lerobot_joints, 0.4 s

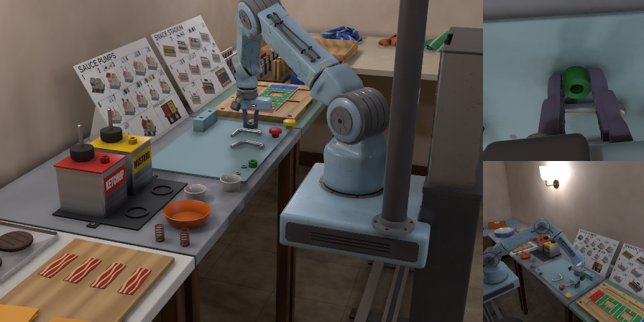R joints 30 57 -26 85 17 54 0, 482 -416 14, 0 1 -100, -99 -16 0, 23. Torso joints 513. Base. Camera -178 1432 688, 32 -87 -38, -94 -34 -1
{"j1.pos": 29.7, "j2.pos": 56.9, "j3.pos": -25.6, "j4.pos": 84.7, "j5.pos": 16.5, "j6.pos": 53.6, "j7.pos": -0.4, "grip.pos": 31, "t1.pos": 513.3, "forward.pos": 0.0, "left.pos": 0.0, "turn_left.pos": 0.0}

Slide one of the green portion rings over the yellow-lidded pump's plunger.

{"j1.pos": 28.9, "j2.pos": 55.5, "j3.pos": -26.0, "j4.pos": 85.2, "j5.pos": 15.8, "j6.pos": 54.6, "j7.pos": 0.0, "grip.pos": 0, "t1.pos": 513.4, "forward.pos": 0.0, "left.pos": -0.2, "turn_left.pos": 0.0}
